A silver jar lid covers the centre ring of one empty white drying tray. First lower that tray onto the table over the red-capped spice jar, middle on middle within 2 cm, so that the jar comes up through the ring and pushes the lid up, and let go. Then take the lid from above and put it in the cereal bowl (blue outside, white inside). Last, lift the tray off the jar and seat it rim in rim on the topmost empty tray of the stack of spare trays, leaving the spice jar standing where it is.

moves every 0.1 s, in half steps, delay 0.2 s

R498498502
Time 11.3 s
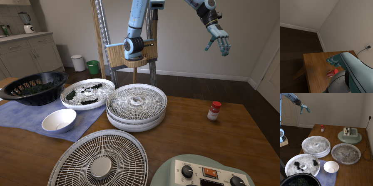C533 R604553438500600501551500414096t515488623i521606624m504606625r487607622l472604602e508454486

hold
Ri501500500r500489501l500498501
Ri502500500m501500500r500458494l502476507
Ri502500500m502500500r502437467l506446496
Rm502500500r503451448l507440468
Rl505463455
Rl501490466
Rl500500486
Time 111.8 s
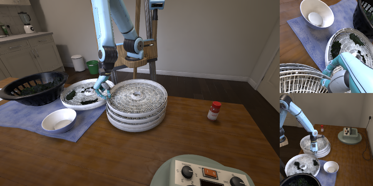C533 R448604401534594499406534500005t513536623i518556624m508558623r490543556l478542551e451467457

R499502488
R499504492
R500504496
hold
hold
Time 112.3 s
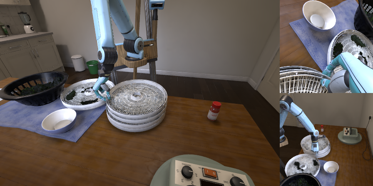C533 R448605398534594499406534500005t513536623i518556624m508558623r490543556l478542551e451468456

hold
R502498500
R504496496500500500500
R503496492t508541474
R505496490
R503500490498500500500
R503502492
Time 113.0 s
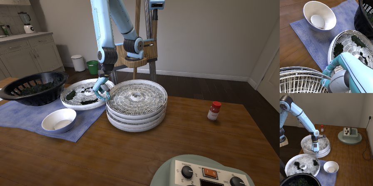C533 R448605397533594499406533500005t513536623i518556624m508558623r490543556l478542551e451468455

hold
hold
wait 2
R500500502500500500500t504523490i502490496m498491496
Rt500501500i500501500m500499500
Rt500499500m500501500
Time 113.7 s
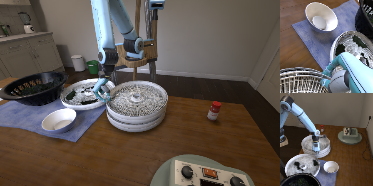C533 R448605396532595498405532500005t512536623i518556624m508558623r490543556l478542551e451469454

hold
Rt500500499i499501500m501501500
Ri499502500m501501500
Rt501497499i499505500m501505500
R500496502t502493500i501508501m500506501r500499502l500500503
R500488502t502493501i502508501m500506501r500498506
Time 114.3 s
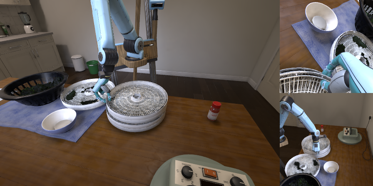C533 R448606396532595498405532500011t512533623i518558624m507560623r490543556l478542551e451469454

R500478502i503507501m499503501r500499504l501498505
R500460502t501496501i502507501m499504501r500497504l500499503
R498440502500500502500i502505501m499503501r500498504
R494420502t501496500i502504500m500504500l500500502
R490404503502500506500t500495500i502504500m500505500
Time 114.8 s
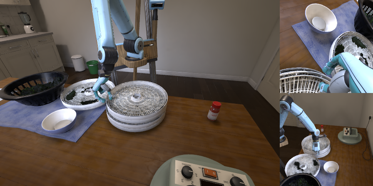C533 R448603396533595498405533500027t514525624i521568625m507568625r490541561l478540556e451468455

R484394503502500506500t500497500i501503500m500503500r500501501
R482388501503498508500t500495500i501505500m500505500r500501501l500500501
R480390501501498508500t500497500i500503500m500503500r500501501
R480394503503500508500t500494500i500505500m500505500r500500501
R484408503503500508500t500498500i500502500m500502500l501499501
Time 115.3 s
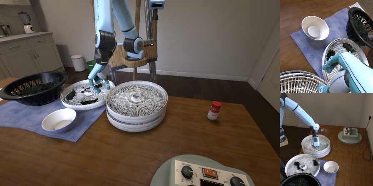C533 R446585396529596499404529500039t515520624i524574625m506574625r490540565l478540558e456461467

R486428503t500495500i500505500m500505500
R492452501500500504500t500495500i500505500m500505500
hold
R498488502
hold
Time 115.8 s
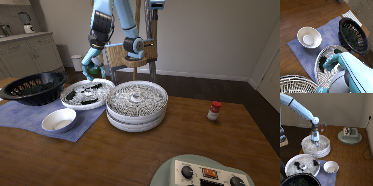C533 R442569396525597500403525500053t515513624i524581625m506581625r490540566l479539559e463456476

hold
hold
hold
hold
hold
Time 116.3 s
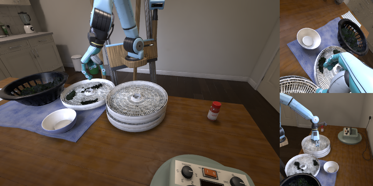C533 R442568396525597500403525500057t514511624i524583625m506583625r490540566l479539559e463456477

hold
hold
hold
hold
hold
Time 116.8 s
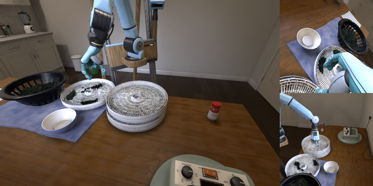C533 R442568396525597500403525500057t514511624i524583625m506583625r490540566l479539559e463456477

done
